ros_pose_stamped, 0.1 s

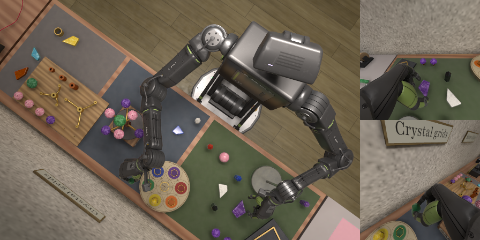R 680 -170 236, 38 24 -89, 53 -84 0, 11, tips 15 28 124, 15 62 125, 6 45 63, -10 43 56, -22 42 51. L 476 322 150, 21 -36 -91, -87 -49 0, 32, tips 15 -14 124, 15 -79 125, 6 -43 74, -10 -40 66, -22 -38 59. Base. Camera 444 -89 1452, -7 -5 -100, -59 81 0
right_pose: {position: {x: 0.6802, y: -0.1697, z: 0.2364}, orientation: {x: -0.934, y: -0.271, z: -0.223, w: 0.063}}
right_gripper: {position: 0.0111}
right_thumb: {thumb_x: 0.0151, thumb_y: 0.0278, thumb_z: 0.1242}
right_index: {index_x: 0.0152, index_y: 0.0624, index_z: 0.1253}
right_middle: {middle_x: 0.0063, middle_y: 0.0453, middle_z: 0.0628}
right_ring: {ring_x: -0.0104, ring_y: 0.0429, ring_z: 0.0557}
right_little: {little_x: -0.0218, little_y: 0.0416, little_z: 0.0510}
left_pose: {position: {x: 0.4756, y: 0.3216, z: 0.1496}, orientation: {x: 0.844, y: -0.493, z: 0.185, w: 0.108}}
left_gripper: {position: 0.0317}
left_thumb: {thumb_x: 0.0146, thumb_y: -0.0143, thumb_z: 0.1242}
left_index: {index_x: 0.0148, index_y: -0.0787, index_z: 0.1252}
left_middle: {middle_x: 0.0060, middle_y: -0.0433, middle_z: 0.0739}
left_ring: {ring_x: -0.0102, ring_y: -0.0399, ring_z: 0.0660}
left_little: {little_x: -0.0216, little_y: -0.0384, little_z: 0.0590}
base: {forward: 0.0000, left: 0.0000, turn_left: 0.000}

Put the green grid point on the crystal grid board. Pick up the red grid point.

right_pose: {position: {x: 0.6833, y: -0.1474, z: 0.1906}, orientation: {x: -0.934, y: -0.265, z: -0.230, w: 0.063}}
right_gripper: {position: 0.0000}
right_thumb: {thumb_x: 0.0164, thumb_y: 0.0426, thumb_z: 0.1203}
right_index: {index_x: 0.0174, index_y: 0.0490, index_z: 0.1213}
right_middle: {middle_x: 0.0062, middle_y: 0.0453, middle_z: 0.0627}
right_ring: {ring_x: -0.0106, ring_y: 0.0432, ring_z: 0.0555}
right_little: {little_x: -0.0214, little_y: 0.0415, little_z: 0.0510}
left_pose: {position: {x: 0.4756, y: 0.3215, z: 0.1498}, orientation: {x: 0.844, y: -0.493, z: 0.184, w: 0.108}}
left_thumb: {thumb_x: 0.0146, thumb_y: -0.0144, thumb_z: 0.1242}
left_middle: {middle_x: 0.0058, middle_y: -0.0435, middle_z: 0.0736}
left_ring: {ring_x: -0.0103, ring_y: -0.0401, ring_z: 0.0656}
left_little: {little_x: -0.0213, little_y: -0.0385, little_z: 0.0590}
base: {forward: 0.0001, left: -0.0003, turn_left: 0.000}
